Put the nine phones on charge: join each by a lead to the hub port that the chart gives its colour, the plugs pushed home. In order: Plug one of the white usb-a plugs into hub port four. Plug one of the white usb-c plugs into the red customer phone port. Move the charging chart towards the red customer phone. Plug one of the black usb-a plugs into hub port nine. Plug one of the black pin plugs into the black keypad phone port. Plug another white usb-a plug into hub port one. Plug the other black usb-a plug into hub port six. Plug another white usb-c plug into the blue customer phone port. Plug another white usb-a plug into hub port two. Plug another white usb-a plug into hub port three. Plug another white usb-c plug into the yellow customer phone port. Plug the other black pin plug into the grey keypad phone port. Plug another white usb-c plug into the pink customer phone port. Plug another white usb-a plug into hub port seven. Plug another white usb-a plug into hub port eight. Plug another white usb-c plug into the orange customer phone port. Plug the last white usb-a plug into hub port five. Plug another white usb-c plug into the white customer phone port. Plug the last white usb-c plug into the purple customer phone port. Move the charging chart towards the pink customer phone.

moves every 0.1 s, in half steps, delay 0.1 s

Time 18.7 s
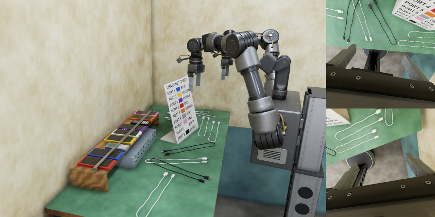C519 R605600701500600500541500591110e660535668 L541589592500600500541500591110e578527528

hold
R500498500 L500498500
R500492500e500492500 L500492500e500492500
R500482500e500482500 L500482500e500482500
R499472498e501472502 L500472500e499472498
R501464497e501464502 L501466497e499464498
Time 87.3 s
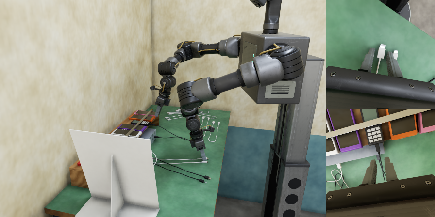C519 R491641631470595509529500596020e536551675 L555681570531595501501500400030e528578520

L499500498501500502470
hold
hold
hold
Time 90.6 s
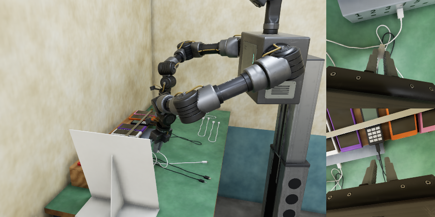C519 R491641631470595509529500596020e536551675 L487661553475595517555500584015e523578486

L442548494500454500500
L459560502499478503500
L471558506
L482544504
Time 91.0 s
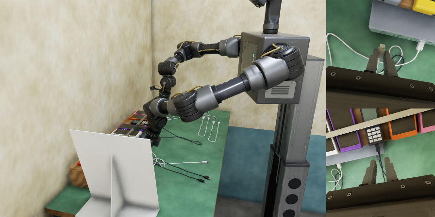C519 R491641631470595509529500596020e536551675 L475670551471595509528500596015e525582496

hold
L501506502500502500500
L501500502
hold
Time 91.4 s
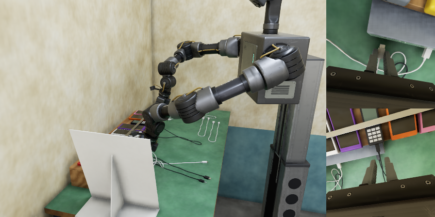C519 R491641631470595509529500596020e536551675 L474674552471595509528500596015e526583498

hold
L494500499
L490500499499500503500
L487500501
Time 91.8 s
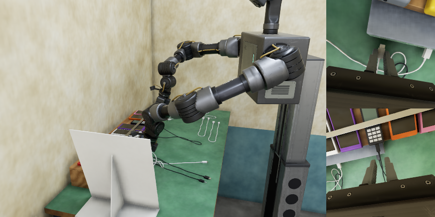C519 R491641631470595509529500596020e536551675 L473674552470595509528500596015e526583499

L488500503
L486500504
L486500504
L486498504
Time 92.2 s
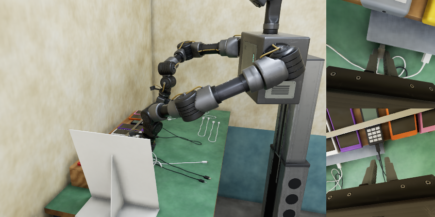C519 R491641631470595509529500596020e536551675 L470674552470595508528500596015e526583502

L484500505
L481500507
L478500507
hold
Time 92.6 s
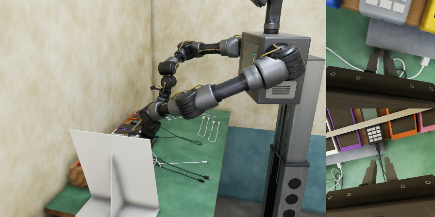C519 R491641631469595509528500596020e536551675 L468674553471595508529500596015e526582506

hold
L496502500
L503502498
L506500499
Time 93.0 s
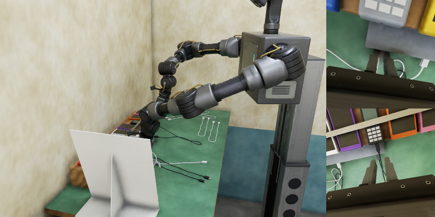C519 R491641631470595509529500596020e536551675 L468674553470595508528501596015e526582505

L506500499
hold
hold
L506500499501500497515
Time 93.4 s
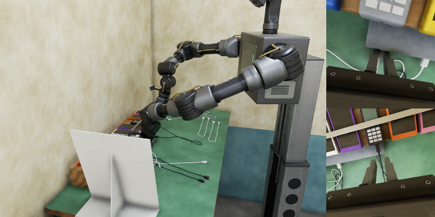C519 R490641631470595509529500596020e536551675 L468674553469595509528501596015e526583504

L506500499501500497509
hold
hold
hold
